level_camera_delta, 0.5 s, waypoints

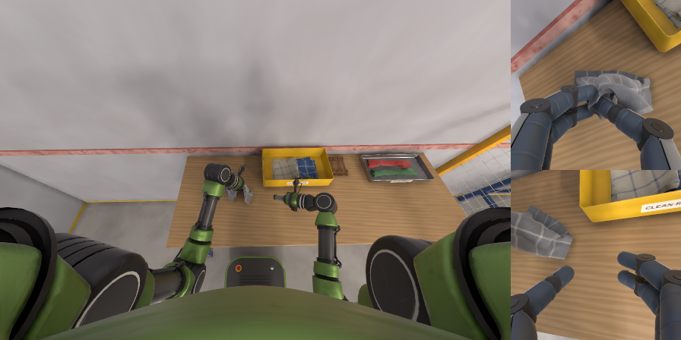R 133 768 329, -26 82 50, 96 25 10, 47, tips 0 -33 146, 12 32 147, -12 31 147. L -96 739 411, -7 81 58, 78 41 -48, 0, tips 0 5 141, 12 -7 144, -12 -8 144. Base. Head 0 58. Camera 978, 0 85 53, 100 0 0

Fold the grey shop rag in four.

R500494498506498500502t500500500i500500500m500501500 L500466501509503502500t500481489i500518491m500518491 B500500500
